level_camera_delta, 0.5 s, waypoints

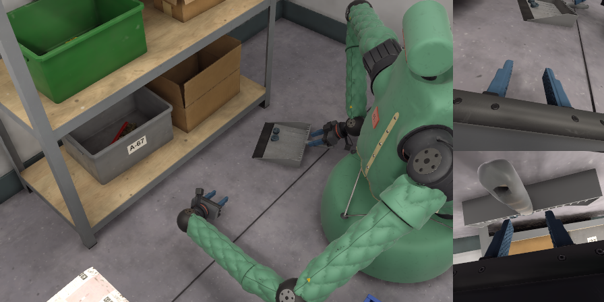R 353 1475 1464, -75 61 25, -31 0 -95, 52. L -54 1484 1159, 51 34 79, 84 0 -55, 48. Camera 1548, -1 73 69, 100 2 0

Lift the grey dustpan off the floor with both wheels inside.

R489541506495500486500 L500500500
